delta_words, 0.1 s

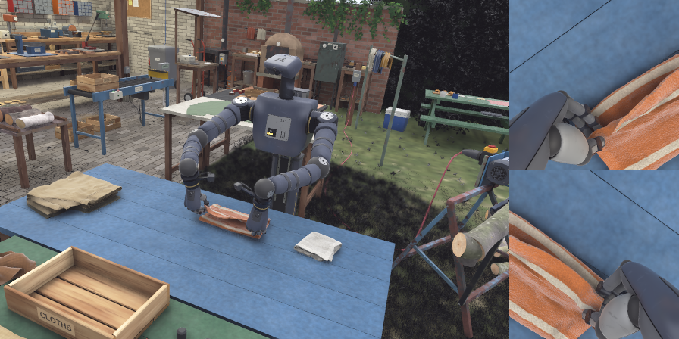R -139 773 1408, 42 66 62, -21 74 -64, 0, tips 17 36 122, 21 48 125, 5 44 123, -12 46 122, -28 49 109. L 70 772 1304, 17 66 74, 32 -74 59, 1, tips 16 -41 124, 22 -57 125, 4 -57 124, -12 -52 122, -28 -54 109. Base. Camera 1621, 3 38 93, 100 -9 0

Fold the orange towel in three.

R up 1 away 1t504534482i497477487m501491495r500500500l500500500 L right 0 close 1t502483493i499510496m500504498r500500500l500500500 B500500500
